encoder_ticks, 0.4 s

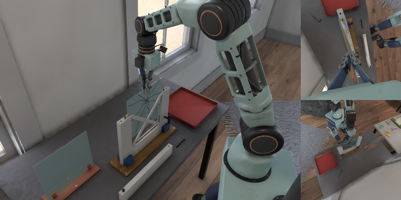R joints -8 24 -43 100 18 63 70, 455 -210 348, 0 -1 -100, -93 36 -1, 3. Torso joints 383. Base. Camera 191 581 934, 23 -76 -61, -95 -31 2
1959,2319,1558,3187,2250,2762,2847,3,383,0,0,2048

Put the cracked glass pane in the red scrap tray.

1945,2263,1539,3084,2202,2904,2886,0,383,0,0,2048
